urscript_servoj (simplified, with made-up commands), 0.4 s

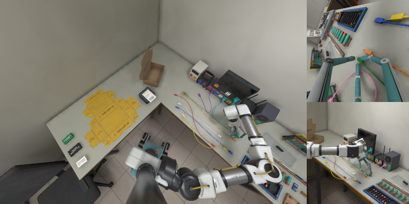R joints 103 62 -105 83 -125 112 128, 509 -605 24, -27 -71 -65, 23 60 -76, 20, tips 0 -16 200, 14 9 199, -14 8 200. Torso joints 231. Base. Camera 165 14 928, 34 16 -93, 42 -91 -1
servoj([1.7996, 1.0907, -1.8378, 1.4507, -2.1842, 1.9463, 2.2266])
rq_move(226)
set_thumb([0.000, -0.016, 0.200])
set_index([0.014, 0.009, 0.199])
set_middle([-0.014, 0.008, 0.200])
set_torso([0.231])
set_base([0.000, 0.000, 0.0000])

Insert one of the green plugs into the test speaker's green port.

servoj([1.7845, 1.0895, -1.8394, 1.4458, -2.1844, 1.9328, 2.2373])
rq_move(242)
set_thumb([0.000, -0.010, 0.200])
set_index([0.010, 0.006, 0.199])
set_middle([-0.009, 0.005, 0.200])
set_base([0.000, 0.000, -0.0001])
